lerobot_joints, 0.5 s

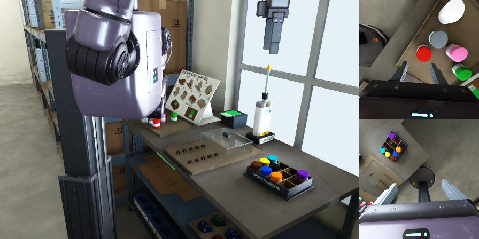R joints 164 -5 -137 89 -30 75 -166, 442 28 541, 0 0 -100, 0 -100 0, 110. L joints -6 16 98 86 21 -103 50, -26 672 97, 1 -1 -100, 21 98 0, 56. Torso joints 814. Base. Camera 325 -746 608, -15 93 -35, 99 16 1
{"right_j1.pos": 164.0, "right_j2.pos": -4.6, "right_j3.pos": -137.2, "right_j4.pos": 88.6, "right_j5.pos": -29.5, "right_j6.pos": 74.6, "right_j7.pos": -166.2, "right_grip.pos": 100, "left_j1.pos": -6.0, "left_j2.pos": 15.6, "left_j3.pos": 97.6, "left_j4.pos": 85.6, "left_j5.pos": 20.8, "left_j6.pos": -102.9, "left_j7.pos": 50.0, "left_grip.pos": 51, "t1.pos": 814.0, "forward.pos": 0.0, "left.pos": 0.0, "turn_left.pos": 0.0}

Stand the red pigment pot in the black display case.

{"right_j1.pos": 164.0, "right_j2.pos": -4.6, "right_j3.pos": -137.2, "right_j4.pos": 88.6, "right_j5.pos": -29.5, "right_j6.pos": 74.6, "right_j7.pos": -166.2, "right_grip.pos": 100, "left_j1.pos": -6.7, "left_j2.pos": 18.5, "left_j3.pos": 99.7, "left_j4.pos": 80.9, "left_j5.pos": 20.4, "left_j6.pos": -101.0, "left_j7.pos": 49.3, "left_grip.pos": 51, "t1.pos": 814.0, "forward.pos": 0.1, "left.pos": -0.1, "turn_left.pos": 0.0}
